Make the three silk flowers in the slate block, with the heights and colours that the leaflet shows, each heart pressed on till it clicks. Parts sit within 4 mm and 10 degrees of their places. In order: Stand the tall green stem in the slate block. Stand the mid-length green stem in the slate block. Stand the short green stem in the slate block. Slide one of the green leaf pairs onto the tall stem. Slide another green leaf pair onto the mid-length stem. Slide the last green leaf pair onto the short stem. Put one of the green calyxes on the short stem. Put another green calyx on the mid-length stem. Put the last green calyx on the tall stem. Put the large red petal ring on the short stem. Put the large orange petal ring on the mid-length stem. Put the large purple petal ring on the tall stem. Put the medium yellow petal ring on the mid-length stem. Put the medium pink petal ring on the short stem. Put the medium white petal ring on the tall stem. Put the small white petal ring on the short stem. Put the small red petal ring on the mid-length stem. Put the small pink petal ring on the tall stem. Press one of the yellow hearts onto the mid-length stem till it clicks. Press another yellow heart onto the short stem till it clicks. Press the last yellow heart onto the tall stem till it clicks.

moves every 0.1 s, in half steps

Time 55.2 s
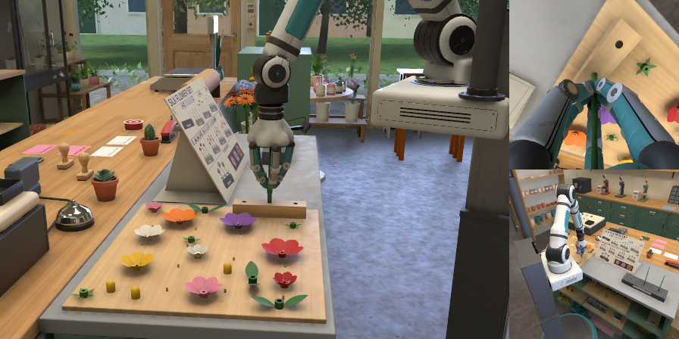C516 R509598557500600500461500408002t500492647i508498649m505508648r494508648l491498648e561449574

R502460501t500509495i485502492m494488492r508490492l513504492
R503442500t500507496i487502493m495489493r506492493l511504493
R503436503t500508495i486502492m494488492r507490492
R503452513500502500500t500509495i484503491m493487492r508489492l513504492
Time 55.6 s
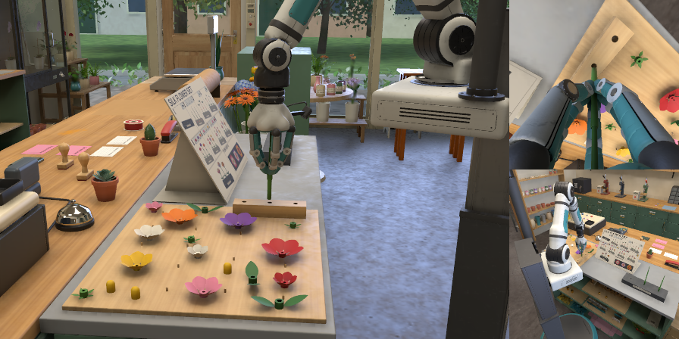C516 R509587557500600500461500408003t500492647i508498649m506508648r494508647l491498648e569443577

R504472529500504500500t500508496i487502493m495490494r507491494l511503494
R506484562500510500500
R508486592500516500500
R509488613500524500500
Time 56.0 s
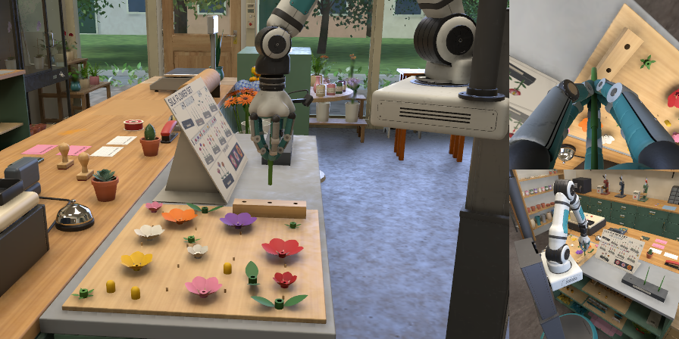C516 R510583569500600499454499411003t500492647i508498649m506508648r494508648l491498648e573440583

R513492624502530501500t500509495i485502491m494488492r507490492l512504492
R512494628502536501500i484503491m493487492r508489492l513504492
R512494628501540498500t500510494i483503490m493486491r509488491l514505491
R512494628501542498500
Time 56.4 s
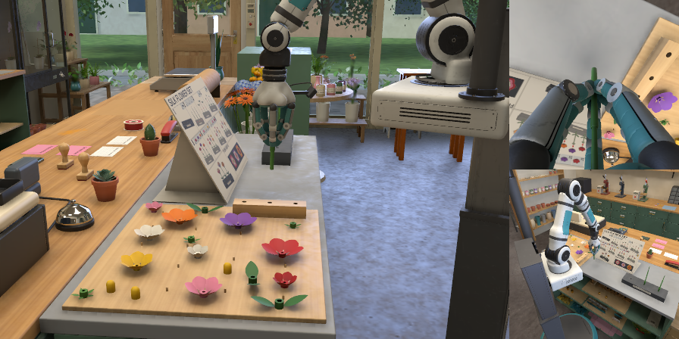C516 R512581596500600499433499426003t500492647i508498649m505508648r494508647l491498648e575438594

R512496628503544500500
R512498628503546500500
R512498628503546500500
R511498630503546500500
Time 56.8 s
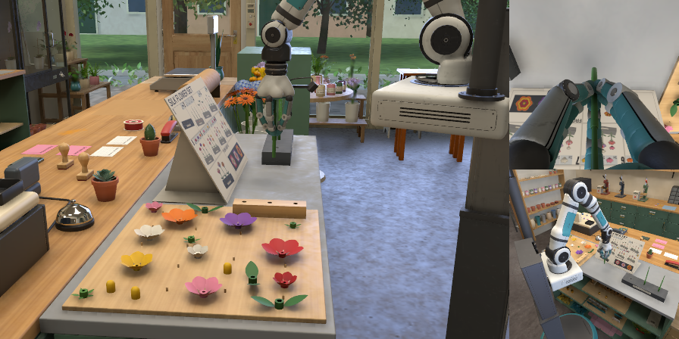C516 R514581621500600499414500448003t500492647i508498649m506508648r494508647l491498648e576439604

R511500630501546498500
R512502628500544500500
R512502628502542501500
R513502629503538500500
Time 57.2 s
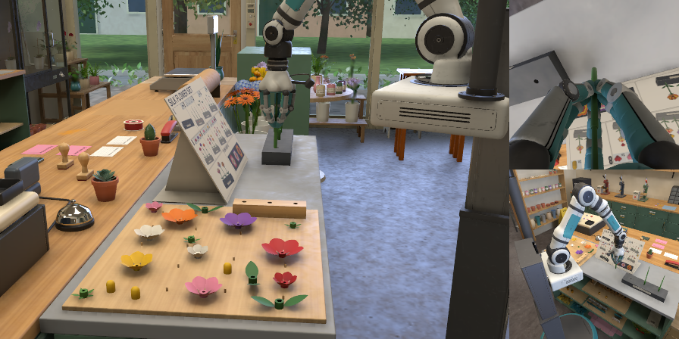C516 R516581652500600499401499483003t500492647i508498649m506508648r494508647l491498648e574443616

R512504628503534500500
R510508621503530500500
R510510608503524500500
R508510579501514498500
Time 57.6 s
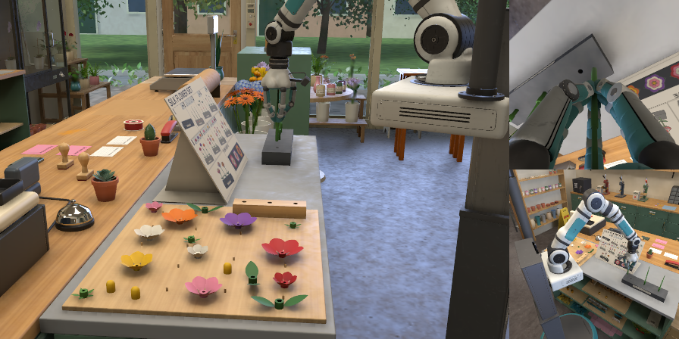C516 R518583678500600499400500505003t500492647i508498649m506508648r494508647l491498648e573449629

R505510548500508500500
R504506521t500509495i484503491m494488493r508490493l512504493
Rt500507496i486504492m493492494r506491494l509503495
Ri488505493m492492494
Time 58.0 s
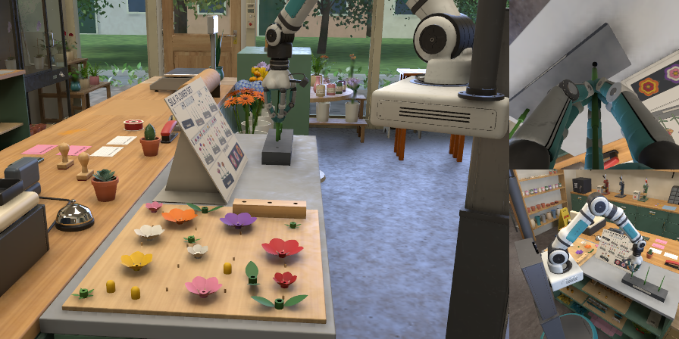C516 R519585685500600499400500509003t500492647i508497649m508507648r494509647l491498648e572452633

hold
Rm491491493l509502495
hold
R501498498
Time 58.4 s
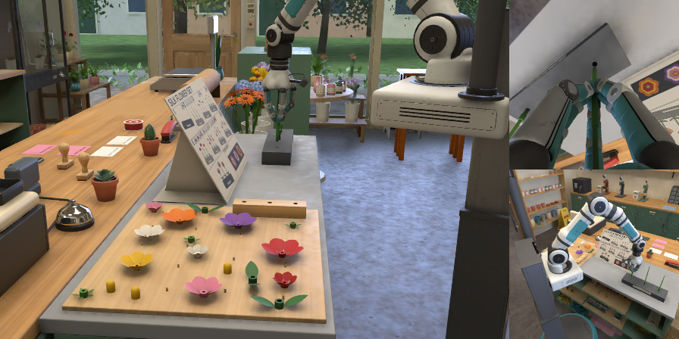C516 R519585685500600499400500509004t500492647i509497649m507508648r494508647l491497648e572452633

Rr507491494l509503495
R501498498
hold
Rl509504495
